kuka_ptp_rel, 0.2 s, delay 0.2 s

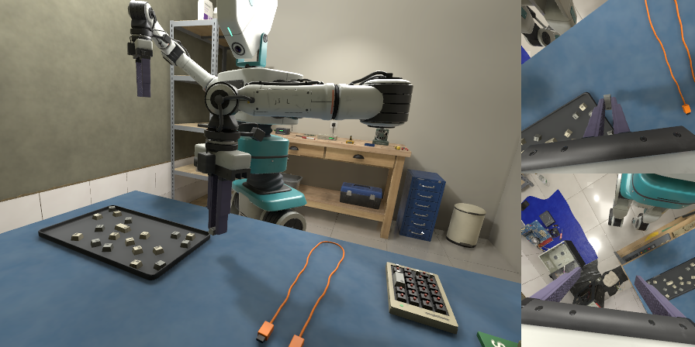R joints 134 40 -101 99 -54 102 -120, 395 -180 325, 0 0 -100, 0 100 0, 128. L joints 104 89 -107 124 88 -86 49, 333 393 62, 1 -1 -100, -23 97 -1, 15. Torso joints 373. Camera 536 881 316, -51 -83 -25, -86 51 8

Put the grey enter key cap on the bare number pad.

R: PTP_REL {A1 -0.08, A2 0.02, A3 -0.04, A4 0.10, A5 -0.07, A6 -0.11, A7 0.03}
L: PTP_REL {A1 2.03, A2 11.08, A3 -0.03, A4 1.03, A5 -1.62, A6 -3.00, A7 -5.79}
L: GRIP(7.4)
SET_torso({t1 0.9})
